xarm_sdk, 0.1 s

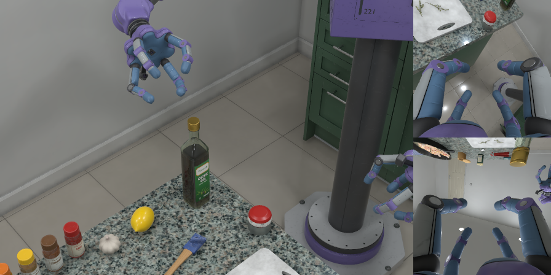R 687 -581 421, 85 51 -15, -33 73 60, 90, tips 0 -59 178, 51 0 177, 0 51 177, -50 0 177. L 751 -33 154, -8 -59 -80, -44 -70 56, 92, tips 0 60 178, 52 0 178, 0 -52 178, -52 0 178. Camera 1925 -311 1360, -74 -11 -66, -13 99 -2
right.set_servo_cartesian([686.6, -581.0, 421.4, 104.3, 52.0, 132.2])
right.set_gripper_position(392)
right.move_thumb(0.0, -59.0, 178.0)
right.move_index(50.6, 0.0, 177.3)
right.move_middle(0.0, 50.6, 177.3)
right.move_ring(-50.3, 0.0, 177.3)
left.set_servo_cartesian([750.9, -33.0, 153.7, 145.1, -11.6, -24.3])
left.set_gripper_position(402)
left.move_thumb(0.0, 60.1, 178.3)
left.move_index(51.9, 0.0, 177.9)
left.move_middle(0.0, -51.9, 177.9)
left.move_ring(-51.9, 0.0, 177.9)

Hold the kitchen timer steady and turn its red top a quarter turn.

right.set_servo_cartesian([709.7, -585.5, 434.3, 85.8, 55.0, 112.7])
right.set_gripper_position(386)
right.move_thumb(0.0, -59.0, 179.0)
right.move_index(58.6, 0.0, 179.3)
right.move_middle(0.0, 58.6, 179.3)
right.move_ring(-58.3, 0.0, 179.3)
left.set_servo_cartesian([751.2, -36.2, 146.5, 140.7, -13.5, -23.3])
left.set_gripper_position(313)
left.move_thumb(0.0, 47.1, 176.3)
left.move_index(37.9, 0.0, 174.9)
left.move_middle(0.0, -37.9, 174.9)
left.move_ring(-37.9, 0.0, 174.9)
